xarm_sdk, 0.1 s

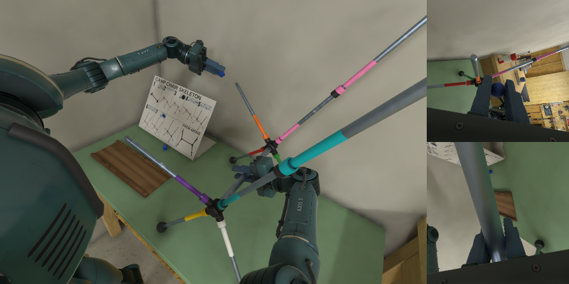R 521 107 214, -33 82 -47, 19 -42 -88, 18. L 609 405 428, 65 -72 -25, -27 -53 80, 19. Base. Camera 206 -227 677, 42 67 -61, 87 -48 8
right.set_servo_cartesian([521.1, 107.2, 213.6, -117.7, -1.0, 22.6])
right.set_gripper_position(141)
left.set_servo_cartesian([608.6, 404.9, 427.9, 107.1, -32.8, 33.0])
left.set_gripper_position(144)
base.move(0.0, 0.0, 0.0)

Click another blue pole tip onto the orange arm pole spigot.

right.set_servo_cartesian([520.1, 106.0, 201.6, -118.1, -0.7, 22.6])
right.set_gripper_position(1)
left.set_servo_cartesian([648.9, 415.7, 410.3, 109.1, -29.6, 34.1])
left.set_gripper_position(2)
